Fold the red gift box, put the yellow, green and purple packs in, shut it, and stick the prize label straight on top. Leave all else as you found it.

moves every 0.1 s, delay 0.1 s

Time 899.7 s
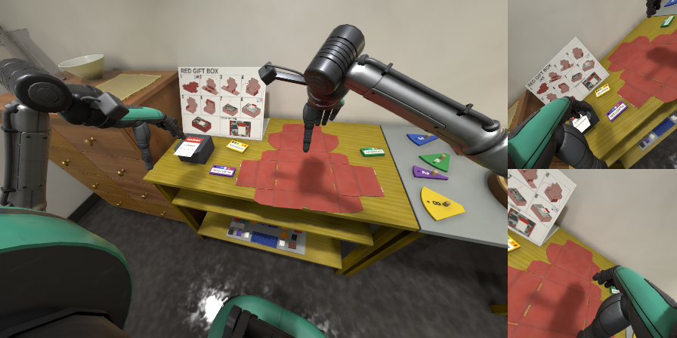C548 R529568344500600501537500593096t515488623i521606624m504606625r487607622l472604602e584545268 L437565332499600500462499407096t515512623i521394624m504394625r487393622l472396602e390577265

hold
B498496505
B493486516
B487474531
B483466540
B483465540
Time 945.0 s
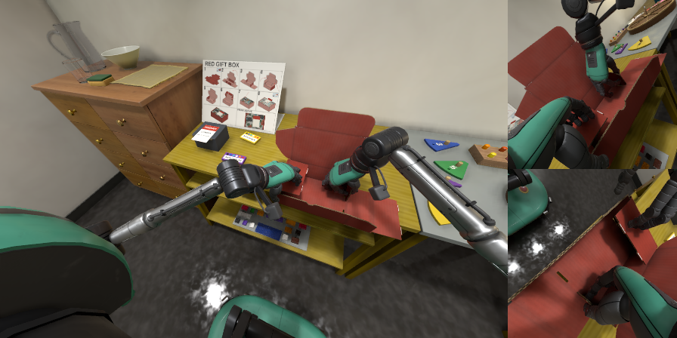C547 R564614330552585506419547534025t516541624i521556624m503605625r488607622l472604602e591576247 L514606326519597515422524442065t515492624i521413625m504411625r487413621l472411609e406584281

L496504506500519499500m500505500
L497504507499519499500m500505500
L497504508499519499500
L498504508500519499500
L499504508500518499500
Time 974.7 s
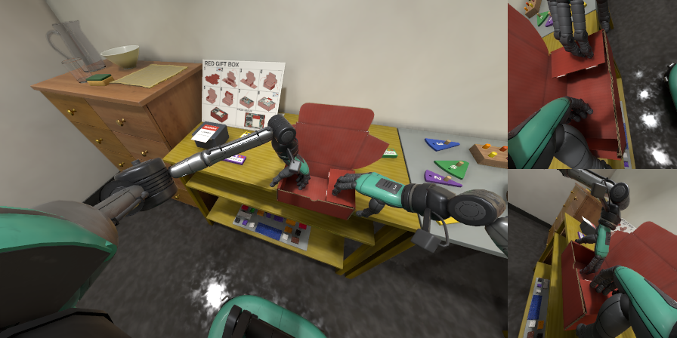C547 R556607315482596522438472573063t515508624i521586625m504586626r488588622l473589609e604580209 L517615338463593497408463488089t515505624i521401625m504401625r487401621l472402605e435570309

R503504510499485500500t500505500i500495500r500495500l500495500 Lm501495501
R504505512499482500500t500504500i500495500m500495500r500495500l500494500
R504505512499482500500t500504500i500495500m500495500r500495500l500494500
R504505512500482500500t500504500i500495500m500495500r500495500l500494500
R505505511500482500500t500504500i500495500m500498500r500495500l500494500
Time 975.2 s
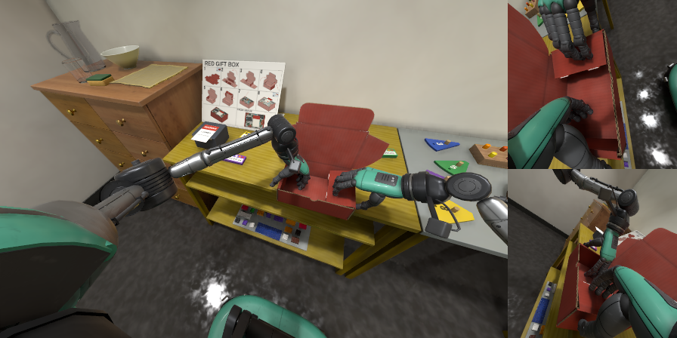C547 R557608319477596517422472556049t515514624i521578625m504579625r487580622l473579609e602580219 L517615338463593496408463488089t515505624i521402625m504401625r487401621l472402605e435570309

R506505512500482500500t500504500i500495500m500501500r500495500l500495500 Lm502495501
R504504510498486497500t500504500i500495500r500495500l500495500
R501505507496493492500t500504500i500499500r500494500l500495500
R500506505495498487500t500506499i499496499m500498499r500496500l499500500 Li499501501
R500507504494501485500t499506499m500497499l500501500
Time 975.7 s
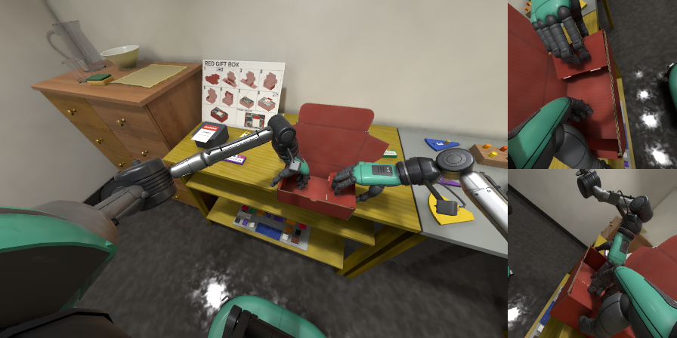C547 R558610323478597509409476534042t516518625i522574626m504578625r487572622l473571609e599578232 L517615338463593497408463488089t515505624i521402625m504401625r487401621l472402605e435570310

R500508504494501485500t498506499i499495500m500496500r500498500l500501500
R500508504494501485500
R499507504494501485500m500498500r500498499l500499500
R499507503494501484500t497505499i500496499m500498499l500498500 Li499501500
R500507503494500484500m500498500r500499500l500497500 Li499501499
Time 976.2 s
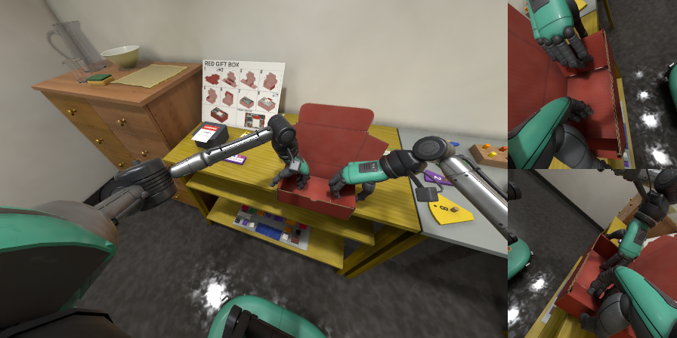C547 R559612323503600499406503535033t516523624i521569625m504574625r487568622l473571609e599574238 L517615339463593497408463488089t515505624i521402626m504401625r487401621l472402605e435570310

R500507503494500483500t498506499m500498500
R500506502494501483500t499506499m500498500e496489517 Lm502496501
R500505502494501483500t499507499i499499500m500498500r500499500
R501504502495501487500t499508499i500498501m500498500l500499500 Li501499500
R501504502498500493500t499509498i500497500m500498499r500499500
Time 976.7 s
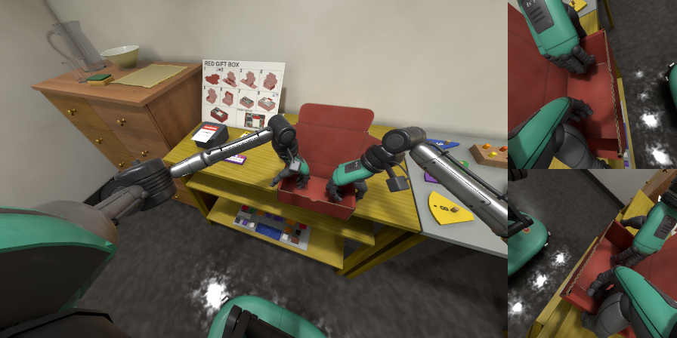C547 R559614323530595488411532533026t516526623i521565624m504571625r487567622l473568609e597570247 L517615339463593497408463488088t515505624i520403625m504401625r487401621l472402605e435570310

R501503502t499510498i500496500m500497500r500498500l500498500
Rt499512497i499495499l500498500
R501503502500501499500t499513497i499494499m500497500 Li501499500
Rt499513497r500498500 Lm501496501
Rt499514496i500493498 Li501498500m500496501
Rt500516496i500492498m500498499r500498499
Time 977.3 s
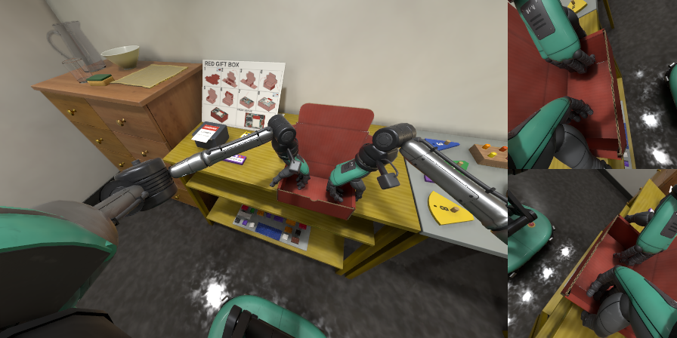C547 R560613323535593486413538533023t516528624i521565625m504568625r487564621l473566609e596569249 L517615339463593497408463487088t515505624i521402625m505401625r487401621l472402605e435570310

R502504501
R502504501500500500500t500518495i499491498m500497499r500498499
R503504501
R503504501500501501500t500519494i499490497m500496499 Li501498500m500497502
R504504501501501500500
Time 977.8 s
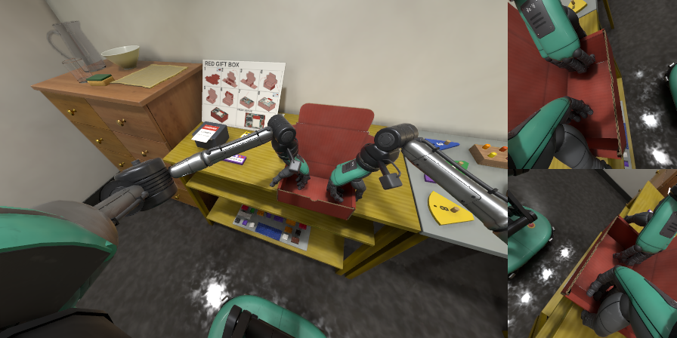C547 R560613323534593487413536532022t516529624i521565625m504568624r487564621l473566609e596569248 L517615339463593497408463488089t515505624i520402626m504401625r487401621l472402605e435570310

R504504500501501501500t500522492i499486496m500494498l500498500
R505504500503501505500 Li501498499
R505504500504501510500t500523492i499485496m501493498r501497499 Lm500497501
R506504500505501513500
R506504500506501514500t501524492i499483495m501492498l500499500
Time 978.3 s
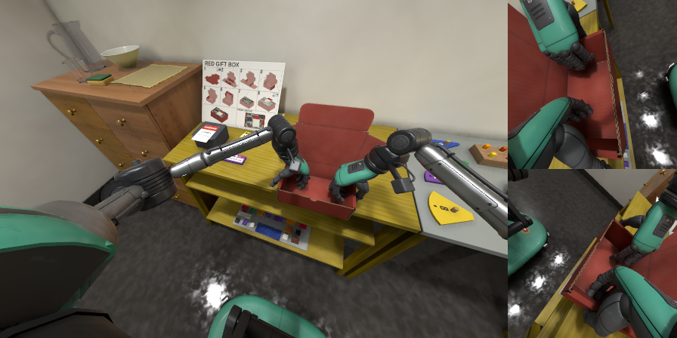C547 R561613323524597491409525534018t515532623i521564625m504566624r488564621l473564609e598570244 L517615339463593497408463488089t515505624i522401625m504401625r487401621l472402605e435570310

R506504500506501515500
R505504500506501514500i499481493m500491497r500496499l500498500
R503504501504501509500t501521492i500480493m500491497l500498500
R501504502r500495499l499498500
R499504503500500501500t501517494m500493498r500496499l499498500 Li500499500
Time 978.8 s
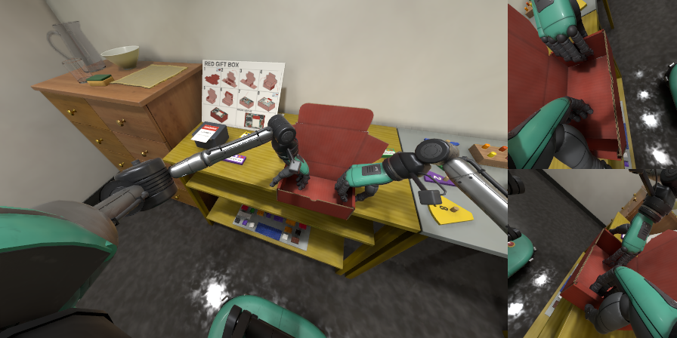C547 R562614322503600499407503536004t515540621i521559624m505560623r488561620l473562609e601574237 L517615339463593497408463488089t515505624i521401625m504402625r487401621l472402605e434570310

Ri498485494m500495498r500499500
hold
R498505502499501497500t500517493
R498507503497500491500r500499500
R498508503495500487500 Li500500501
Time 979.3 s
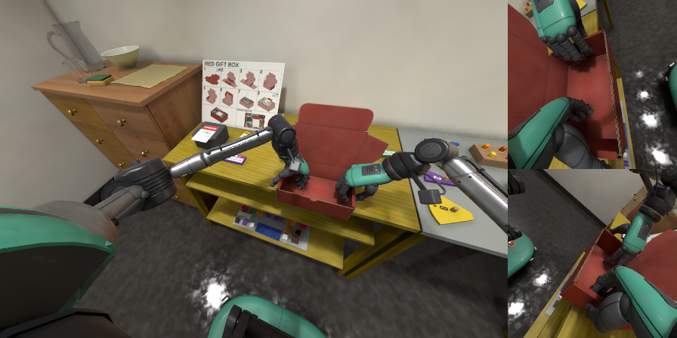C547 R562614322506600499407506536004t515539621i521558624m504559623r488560620l472560609e601574237 L517615339463593497408463488089t515505624i521401625m504401625r487401621l472402605e434570310

R498510503494500485500
R499511503495501487500 Lm501497501
Li500501500
Rt503522491i500488495m500498500r500499500 Li500500499
R502510502499500500500 Lm502498501
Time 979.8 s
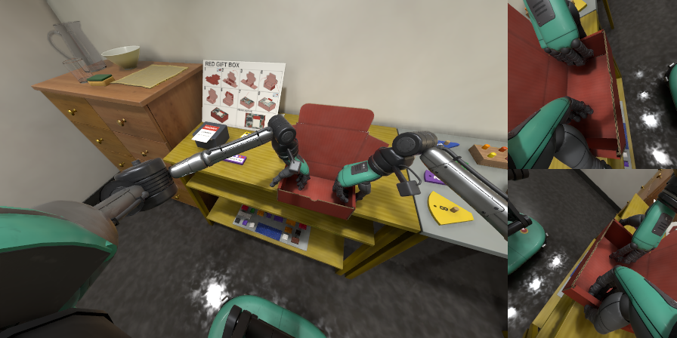C547 R562614323524597492409525534005t515538622i520558624m505558622r488559620l472560609e599571243 L517615339463593497408463488090t515505624i521401626m503400625r487401621l472402605e435570310

Li500501499
R501510501
Rt502516494i499491497m500498500 Li500502500
Rt500506498i500497499m500499500 Li500501500
Rt500499500i500501500m500501500r500501500l500501500 Li500500501
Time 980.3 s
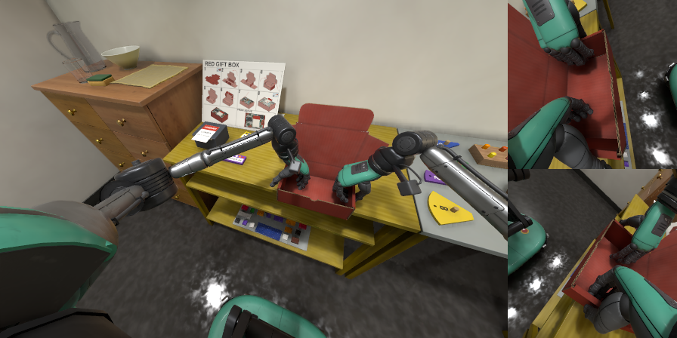C547 R562614323523597492409525534005t516538622i521558624m504559623r488559620l472560609e599571243 L517615339463593497408463488089t515505624i521402625m504401625r487401621l472402605e435570310

Rt500499500i500501500m500502500r500502500l500502500
Rt500499500i500502500m500503500r500503500l500503500
Rt500499500i500503500m500503500r500503500l500503500 Lm501498501
Rt500497500i500504500m500503500r500503500l500503500
Ri500504500 Li499498499
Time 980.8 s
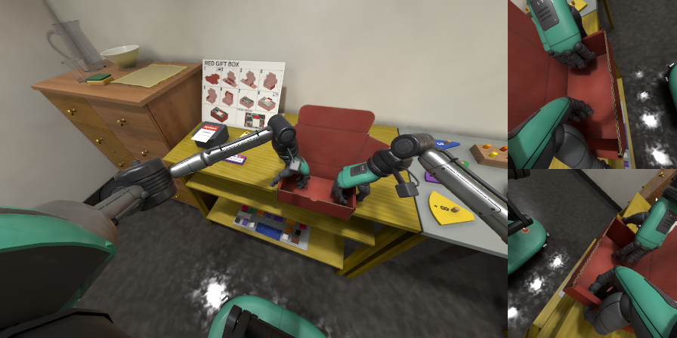C547 R562616322524597492409525534011t516535622i522561624m504562623r488562620l472563609e599571242 L517615338463593497408463488088t515505624i521403626m504402625r487401621l472402605e434569309

Rm500501500
Rt500497501i500502501m500502501r500503501l500504500
R500500501t499496502i500502501m500503502r500504501l500505500
R500498501t499495502i500502501
R500495501500500501500m500502501 Li499497500m501497501
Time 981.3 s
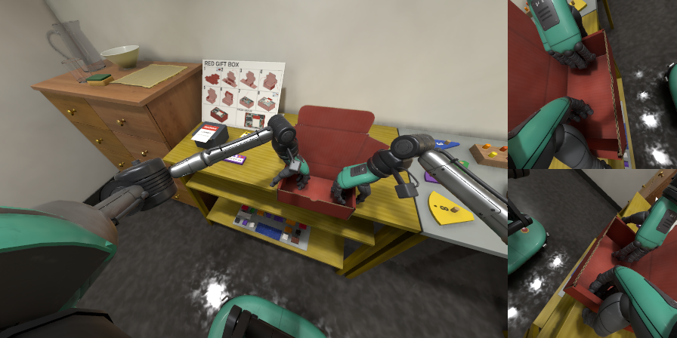C547 R562616322524597492409525534020t515530623i522565625m504565624r488566621l472569609e599571242 L517615338463593497408463488088t515505624i521402625m504402625r487401621l472402605e435569309

R500492501501500502500t500498501r500501500
R500489501501500503500t500498500i499501500m500501500 Li499497499
R501485502501500503500t500499500
R501481503500500503500
R502476506 Li499497499
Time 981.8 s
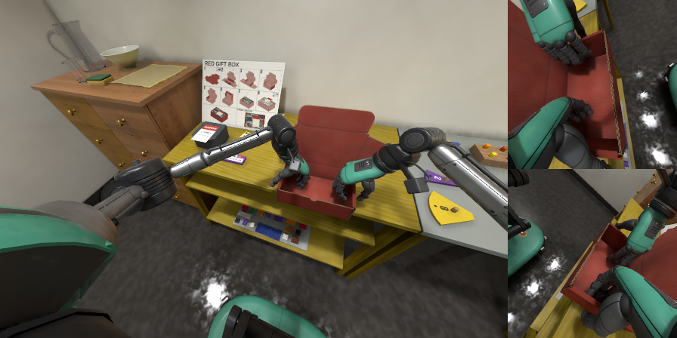C547 R562610322520598493409521534025t515527624i521567625m504567625r488567621l472570609e600571242 L517615338463593497408463488088t515505624i521402625m504401625r487401621l472402605e434570309

R502473508500500500500
R504474508499501498500
R506480505498502497500
R507490498499504497500
R506499491500506499500 Li500497500
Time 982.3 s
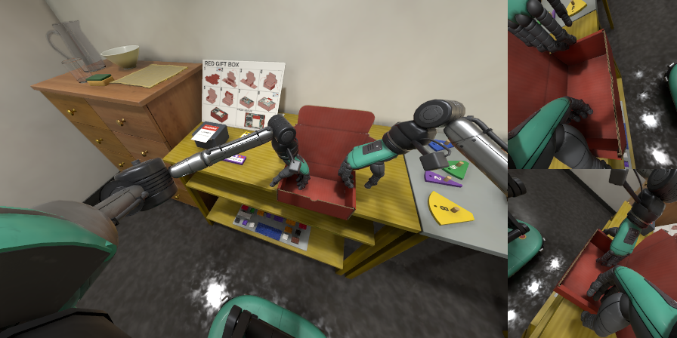C547 R564598325522597492410523536025t515527624i521567625m504567625r488567621l472570609e600566246 L517615338463593497408463488089t515505624i521401625m504401625r487401621l472402605e435570309

R505508490500505500500
R503514494 Li500498500
R502518498 Lm500498501
R502518500
R503517500
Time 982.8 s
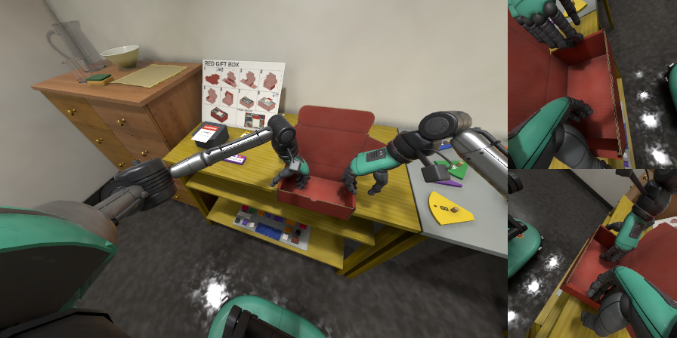C547 R566602321521597491412523541023t515527624i521564624m504566624r488567621l472570609e602568241 L517615338463593497408463488089t515505624i520401625m504401625r487401621l472402605e435570310

R505520499i500505501m499502501
R506521499i501507502m499504502 Li501500500
R506521499i501509503m499505503
R506520499i501511504m499507504 Lm501500501
R506518499i501512505m499508505r499501501 Li501501500
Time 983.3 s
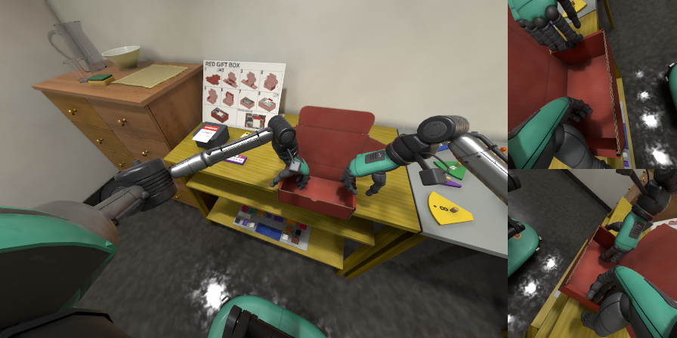C547 R566603322520598493411521541020t515527624i521560622m504563622r488567621l472570609e602569242 L517615339464593497408463488090t515505624i520400625m504400625r487401621l472402605e435570310

R505512499i501514505m499509505r499502501 Lm501501502
R504506499i501516505m499510505r500501500 Li502502500
R504507500i501516504m499510504
R502508500i501516503
Ri501515503m499508503
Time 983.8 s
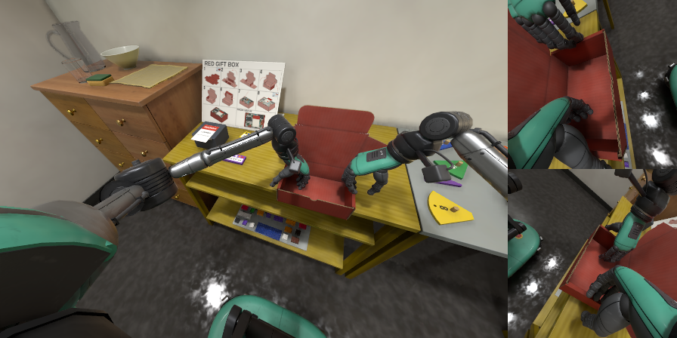C547 R566602322520598492411522541024t515527624i521565625m504567626r488568621l472570609e602568241 L517615339463593497408463488088t515505624i521402625m504402625r487401621l472402605e435570310

Ri501515502 Li501500501m501498501
hold
R501503500t500495500i501520501m500511502r500505500l500505500
R501492499t500489500i500528500m500517501r500510500l500510500
R506485498501503502500t500484500i500533497m500520500r500515500l501512500e508493495
